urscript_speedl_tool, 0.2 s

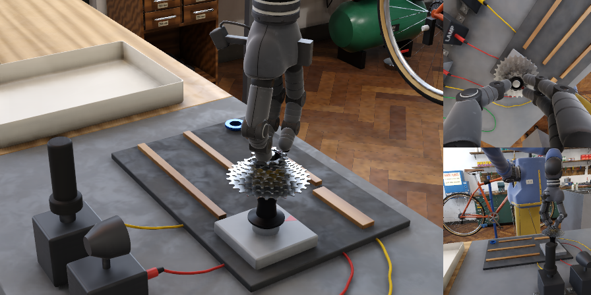R 71 457 870, 0 100 0, 41 0 91, 22, tips 0 -23 176, 15 21 177, -15 22 177. Camera 630, 0 47 88, 100 -1 0

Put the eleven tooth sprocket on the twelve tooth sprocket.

speedl(in_tool([0.000, 0.003, -0.007, 0.00, 0.00, 0.00]), a=5)
rq_move(221)
set_thumb([0.000, -0.025, 0.002])
set_index([0.000, 0.025, 0.006])
set_middle([0.000, 0.020, 0.001])
